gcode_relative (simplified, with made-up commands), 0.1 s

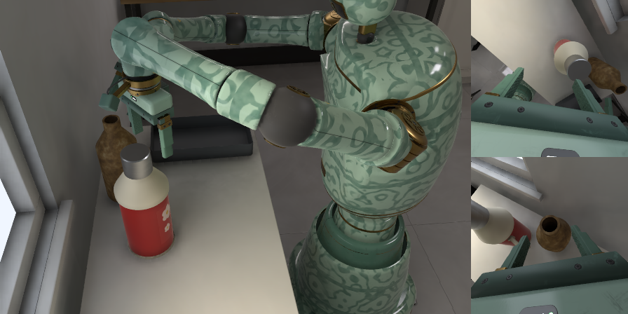R 693 -44 1013, 48 47 -74, 72 -70 1, 78. L 578 219 1110, -1 1 -100, 65 -76 -1, 92. Base. Camera 441 942 1688, -3 -75 -66, -100 4 0

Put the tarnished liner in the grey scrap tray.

T1 G91 G1 X5.4 Y5.0 Z-8.0
